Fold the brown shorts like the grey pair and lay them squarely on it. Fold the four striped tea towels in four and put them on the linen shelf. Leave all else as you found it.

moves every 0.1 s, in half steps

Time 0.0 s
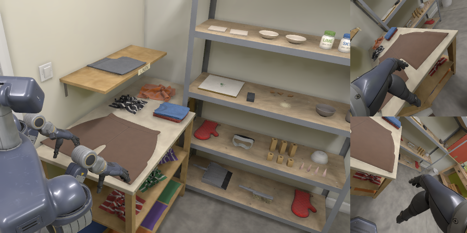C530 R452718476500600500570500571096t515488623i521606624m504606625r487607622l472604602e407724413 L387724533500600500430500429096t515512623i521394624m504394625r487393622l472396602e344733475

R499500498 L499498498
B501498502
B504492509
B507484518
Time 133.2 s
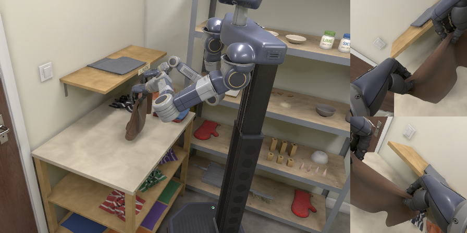C530 R469688653474597501404474507004t515532625i522551626m508552627r488546621l472549609e569679619 L462688608477597512586526456002t516465624i521448626m502448626r487452622l473451609e503644511

R501460498e500460500 L503460497e499458498
R501458498e498460501 L503460497e499458498
R504462499e500460500 L501462498e502460499
R504472499e506460500 L501472498e502466499
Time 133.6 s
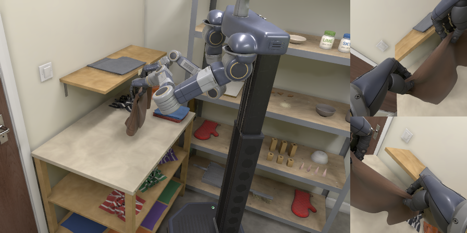C530 R469680653474597501404474507004t515532625i522551626m508552627r488546621l472549609e569670619 L462680608477597512586526456002t516465624i521448626m502448626r487452622l473451609e503635511

L504486499
R503496497 L504496499
hold
R501494498
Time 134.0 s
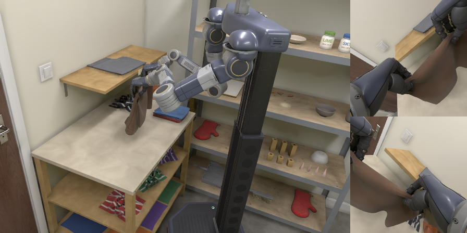C530 R469680653474597501404474507004t515532625i522551626m508552627r488546621l472549609e570667620 L462680608477597511586526456002t516465624i521448626m502448626r487452622l473451609e504633512

hold
hold
hold
hold
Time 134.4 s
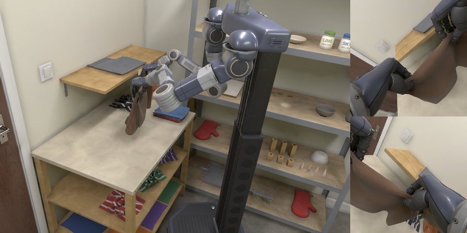C530 R469679653474597501404474507004t515532625i522551626m508552627r488546621l472549609e570667620 L462680608477597511586526456002t516465624i521448626m502448626r487452622l473451609e504633512

hold
hold
hold
hold
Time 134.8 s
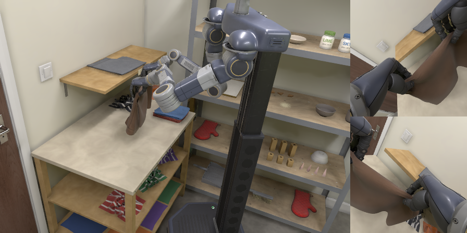C530 R469679653474597501404474507004t515532625i522551626m508552627r488546621l472549609e570667620 L462680608477597511586526456002t516465624i521448626m502448626r487452622l473451609e504633512

hold
hold
hold
hold
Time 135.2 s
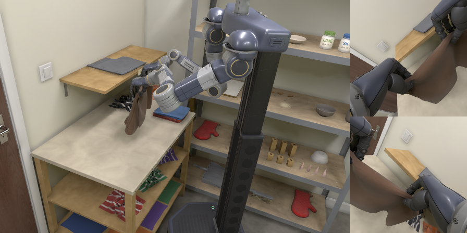C530 R469679653474597501404474507004t515532625i522551626m508552627r488546621l472549609e570667620 L462680608477597511586526456002t516465624i521448626m502448626r487452622l473451609e504633512

hold
hold
hold
hold
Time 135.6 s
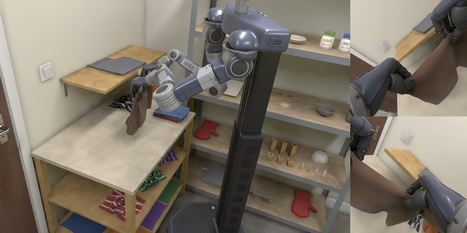C530 R469679653474597501404474507004t515532625i522551626m508552627r488546621l472549609e570667620 L462680608477597511586526456002t516465624i521448626m502448626r487452622l473451609e504633512

hold
hold
hold
hold
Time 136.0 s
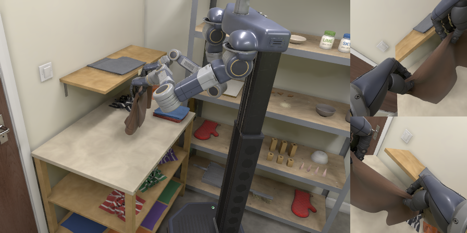C530 R469679653474597501404474507004t515532625i522551626m508552627r488546621l472549609e570667620 L462680608477597511586526456002t516465624i521448626m502448626r487452622l473451609e504633512

hold
L503498495
R501498496 L502498493 B500500499
R499498490 L501498489 B500499497
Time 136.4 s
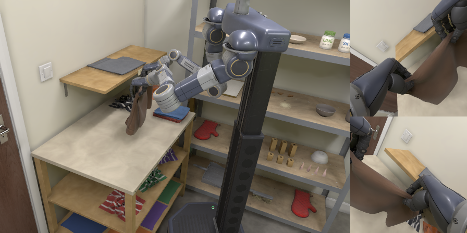C530 R469679653474597501404474508004t515532625i522551626m508552627r488546621l472549609e570667620 L462680608477597512586526456002t516465624i521448626m502448626r487452622l473451609e504633511

R498496484500498500500 L500498485500498500500 B500497495
R495496483500496500500 L499498482 B499496494
R492498479501496502500 L499498480500496500500 B499496493
R493500475501496502500 L499498473 B499495491
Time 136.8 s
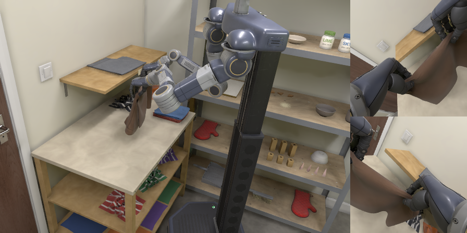C530 R469679652474596501404474507004t515532625i522551626m508552627r488546621l472549609e572667622 L462680608477597512586526456002t516465624i521448626m502448626r487452622l473451609e504634511

R492498469500496500500 L500498467500496500500 B499494489
R488496464500496500500 L496496462500494500500e505500472 B499493487
R485496460500494500500 L493496458500494500500e504498468 B499492486
R484498457500494500500 L493498456500494500500e507500465 B499492485
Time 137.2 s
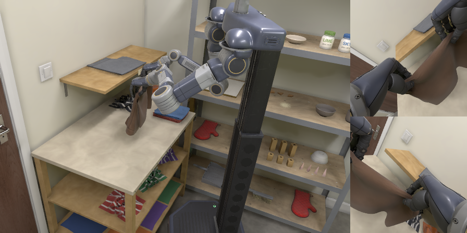C530 R469679652474597502404474507004t515532625i522551626m508552627r488546621l472549609e574667626 L462679608477597512586526456002t516465624i521448626m502448626r487452622l473451609e503634511

R484500455500494500500 L494500452500494500500e511504464 B498491484
R483498451500492500500 L495498450500492500500e513504462 B498490482
R482496447500492500500 L494498446500492500500e514504459 B498489481
R482496447498492501500 L494498444500492500500e516502457 B498489480
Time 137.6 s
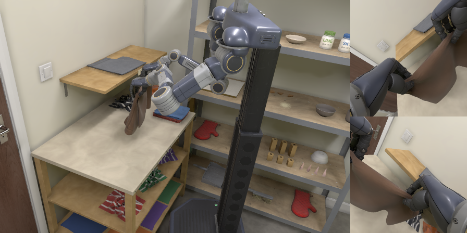C530 R469679652474597502404474507004t515532625i522551626m508552627r488546621l472549609e575667632 L462680608477597512586526456002t516465624i521448626m502448626r487452622l473451609e502635511

R479498443499492502500 L493498440500492500500e517502454 B498489479
R476498440501492502500 L492498438498492501500e519502454 B498488478
R477498438500490500500 L492498436498490501500e519500454 B498488478
R477498438500490500500 L492498436500490500500e520498451 B498488478
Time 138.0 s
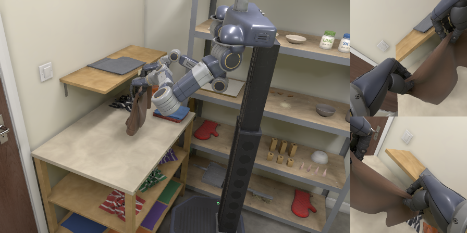C530 R468679652474597501404474507004t515532625i522551626m508552627r488546621l472549609e577668638 L462680607477597511586526456002t516465624i521448626m502448626r487452622l473451609e503636511

R477498436500490500500 L491498434500490500500e524498448 B498487477
R476496434500490500500 L490498432500490500500e526498448 B498487476
R477498436500490500500 L491498434500490500500e526496450 B498487476
R477498436500490500500 L491498434498490501500e524494450 B498487476
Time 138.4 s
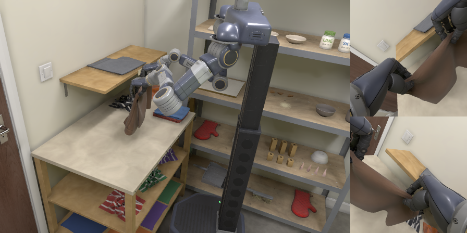C530 R468679652474597502404474506004t515532625i522551626m508552627r488546621l472549609e578668645 L462679607477597512586526457002t516465624i521448626m502448626r487452622l473451609e504636510

R476498434501490502500 L490498432498490501500e528494449 B498487476
R477498436499490502500 L490498432500490500500e530492449 B497487476
R477498436498492501500 L493498434500490500500e528490449 B497487477
R477496438500492500500 L493498436500492500500e529490453 B498487477
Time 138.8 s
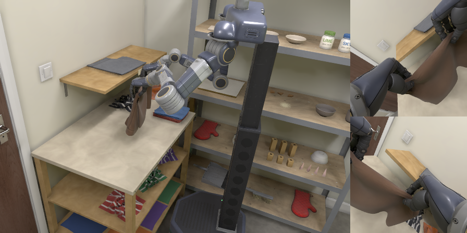C530 R468679651474597501404474507004t515532625i522551626m508552627r488546621l472549609e579668651 L462679607477597512586526457002t516465624i521448626m502448626r487452622l473451609e506634511

R478498440500490500500 L492498436500492500500e530488455 B498487477
R477498442500490500500 L490498439498490501500e526486458 B498488478
R479498443500492500500 L491498442498490501500e527486460 B498489479
R481498445500492500500 L494498444500492500500e529486461 B498489480
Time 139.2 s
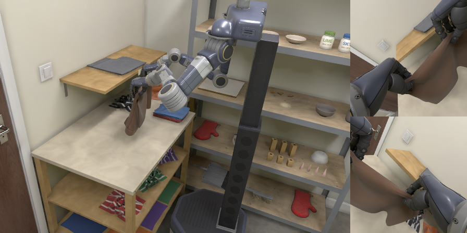C530 R468679652474597502404474507004t515532625i522551626m508552627r488546621l472549609e578668655 L461679607477597511586526457002t516465624i521448626m502448626r487452622l473451609e509632511

R482498447499492502500 L494498446500492500500e528488464 B498489481
R483496451499492502500 L495498450500494500500e526488466 B498490482
R484498457500494500500 L494498454500494500500e523486469 B499491483
R485498458500494500500 L495498458500494500500e522486474 B499491484
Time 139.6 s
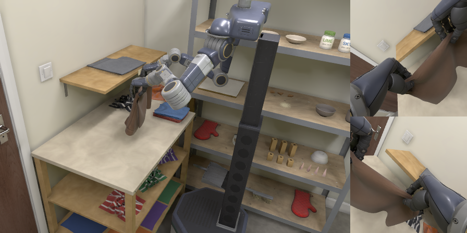C530 R468679651474597502404474506004t515532625i522551626m508552627r488546621l472549609e578667658 L462679607477597512586526456002t516465624i521448626m502448626r487452622l473451609e512629512

R486498462500494500500 L494498460500494500500e521488476 B499492486
R488498468500494500500 L495498466500494500500e517488479 B499493487
R492498469 L498498469 B499494489
R493496473499496502500 L499498471500496500500 B499495490
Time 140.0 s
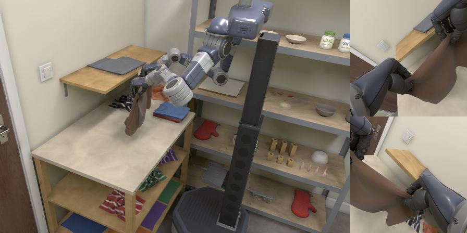C530 R468679652474597502404474507004t515532625i522551626m508552627r488546621l472549609e578666661 L461680607477597512586526456002t516465624i521448626m502448626r487452622l473451609e514626513

R494496479 L500498475 B499495492
R496498485500498500500 L500498484498498501500 B499496493
R497498488500498500500 L501498487498498501500 B499497495
R498498494 L502498493500498500500 B500498497
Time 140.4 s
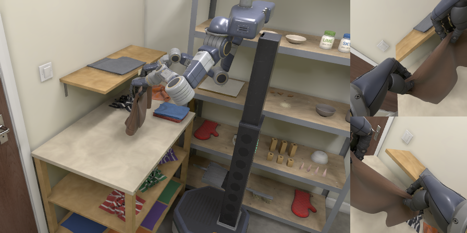C530 R468679652474596501404474507004t515532625i522551626m508552627r488546621l472549609e579666662 L462680607477597511586526456002t516465624i521448626m502448626r487452622l473451609e516625514

R501498498
L502498499
hold
hold
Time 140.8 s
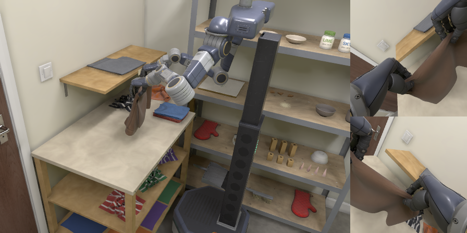C530 R468679652474596501404474507004t515532625i522551626m508552627r488546621l472549609e579666662 L462680607477597512586526456002t516465624i521448626m502448626r487452622l473451609e516625514

hold
hold
hold
hold
hold
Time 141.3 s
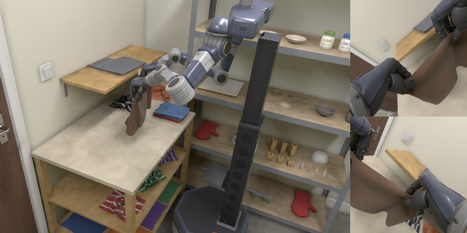C530 R468679652474596501404474507004t515532625i522551626m508552627r488546621l472549609e579666662 L462680607477597512586526456002t516465624i521448626m502448626r487452622l473451609e516625514

hold
hold
hold
hold
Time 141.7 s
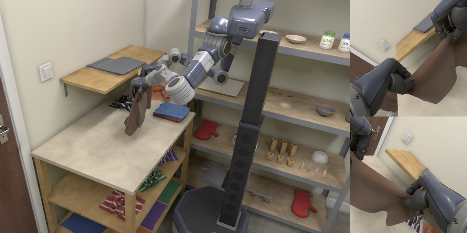C530 R468679652474596501404474507004t515532625i522551626m508552627r488546621l472549609e579666662 L462680607477597512586526456002t516465624i521448626m502448626r487452622l473451609e516625514

hold
hold
hold
hold
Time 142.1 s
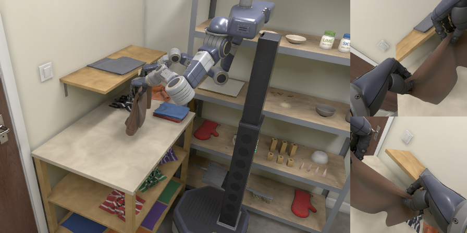C530 R468679652474596501404474507004t515532625i522551626m508552627r488546621l472549609e579666662 L462680607477597512586526456002t516465624i521448626m502448626r487452622l473451609e516625514

R510488508499502504500 L506488509502500506500
R519476518501504510500 L511476518504502509500
R528466528502506516500 L518464528508504514500
R534458535501508520500 L521458534509504518500
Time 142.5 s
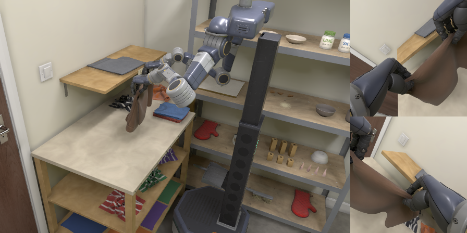C530 R471675655467594503406467509004t515532625i522551626m508552627r488546621l472549609e584667663 L463675611471595515584533456002t516465624i521448626m502448626r487452622l473451609e518628514

R534454536502508522500 L522454538509504520500
R531454537502508522500 L520452538509504520500
R526454537501508520500 L516452537511504520500
R524452535503506520500 L514452538511504520500e505526519
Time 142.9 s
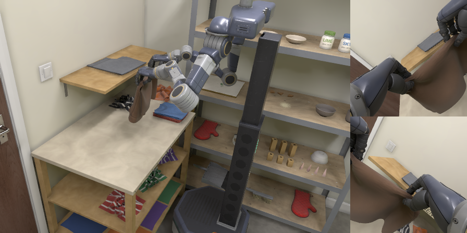C530 R477665663452588506413452514004t515533625i522551626m508552627r488546621l472549609e593668665 L466665619458588523576548457002t516464624i521448626m502448626r487452622l473451609e521635518

R524452535506506521500 L514452538511502520500e499524521
R524452535504508522500 L512452538511502520500e498526525
R524450535504508522500 L512450536511504520500e499526529
R522450536506506521500 L510448539511504520500
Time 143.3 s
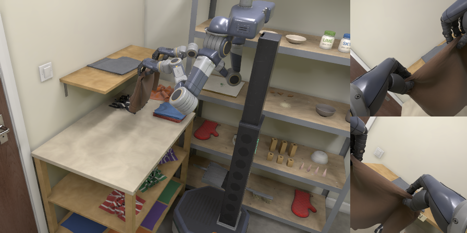C530 R481654671439579512423438516004t515533625i522551626m508552627r488546621l472549609e601668666 L468654628447579531568562460002t516464624i521447626m502448626r487452622l473451609e521641523

R519452534504506522500 L508450537511502520500
R519452534503506520500 L506452538511504518500
R517452535505506519500 L504452538510506516500
R514452536505506519500 L504452538510506516500
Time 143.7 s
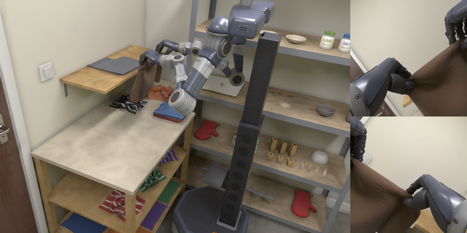C530 R484643679429568518434427517004t515533625i522551626m508552627r488546621l472549609e605668666 L468643637438568539558573463002t516464624i521447626m502448626r487452622l473451609e519646530

R510452537505506519500 L502452539511506518500
R508454537505506517500 L498452538511506518500e480508532
R506454538505506517500 L496454538510506516500i497526487e476504533
R503454536505506517500 L496456538510506514500e480504534
